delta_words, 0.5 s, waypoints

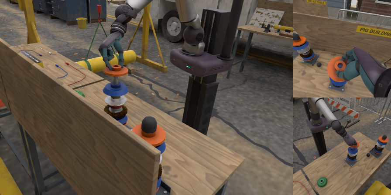R -105 332 851, 31 87 -39, -79 0 -61, 21, tips 15 21 124, 18 70 126, 6 45 63, -10 43 56, -22 42 51. Base. Camera 653, 3 48 88, 100 -6 0

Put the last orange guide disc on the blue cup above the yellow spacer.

R left 2 down 10 away 2 tipaway 0 close 15t503528492i502473491m500500500r500500500l500500500 B500500500
